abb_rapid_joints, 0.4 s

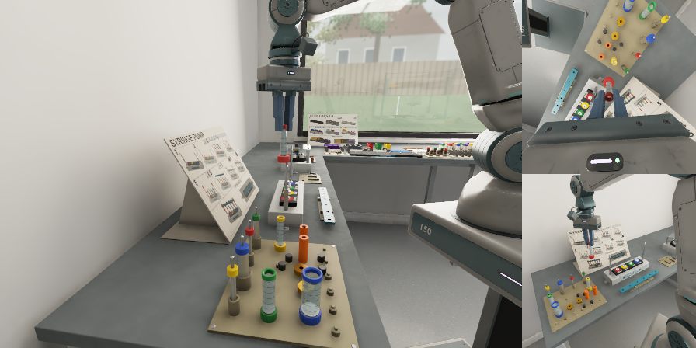R joints 34 18 24 92 -7 72 -117, 530 -126 296, 0 0 -100, 95 32 0, 14. Torso joints 491. Camera 679 421 338, -17 -95 -26, -98 18 -1
MoveAbsJ [33.9,17.6,23.9,92.2,-7.4,72.0,-117.3], vmax, fine, tool0;
g_MoveTo 14.1;
Set_torso [490.5];

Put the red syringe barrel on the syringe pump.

MoveAbsJ [46.0,18.0,23.9,91.8,-7.4,72.2,-151.2], vmax, fine, tool0;
g_MoveTo 0.5;
